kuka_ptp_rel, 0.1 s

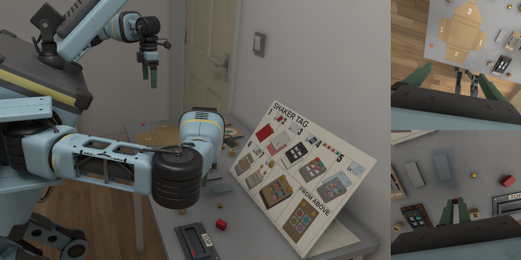R joints 119 45 -92 107 88 -88 65, 503 -212 65, 1 -1 -100, -6 -100 1, 13. L joints 152 49 -99 106 -67 98 -122, 467 242 257, 0 0 -100, 0 -100 0, 110. Torso joints 359. Base. Camera 158 -934 622, 36 83 -43, 92 -39 4

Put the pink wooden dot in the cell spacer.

R: PTP_REL {A1 -0.35, A2 -2.33, A3 0.19, A4 1.49, A5 -0.27, A6 -0.18, A7 3.83}
R: GRIP(0.3)
L: PTP_REL {A1 -0.08, A2 0.03, A3 -0.05, A4 0.16, A5 -0.05, A6 -0.11, A7 0.10}
SET_torso({t1 1.0})
